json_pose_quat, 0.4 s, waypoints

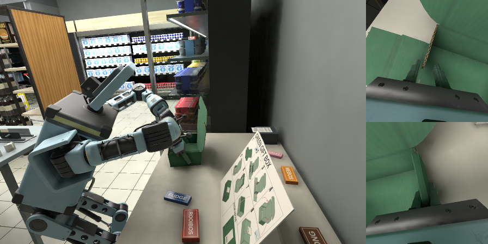R 558 -44 30, 44 -13 -89, -20 -98 5, 13. L 594 190 38, 51 -3 -86, -8 -100 -1, 35. Base. Camera 386 -961 604, 16 92 -35, 98 -19 -7
{"right": {"position": [0.558, -0.044, 0.030], "rotation": [0.046, 0.967, -0.094, 0.233], "gripper": 0.013}, "left": {"position": [0.594, 0.190, 0.038], "rotation": [0.004, 0.963, -0.040, 0.267], "gripper": 0.035}, "base": [0.000, 0.000, 0.000]}

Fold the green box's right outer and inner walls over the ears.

{"right": {"position": [0.558, -0.046, 0.019], "rotation": [0.050, 0.965, -0.093, 0.239], "gripper": 0.011}, "left": {"position": [0.585, 0.193, 0.065], "rotation": [0.003, 0.963, -0.040, 0.267]}}
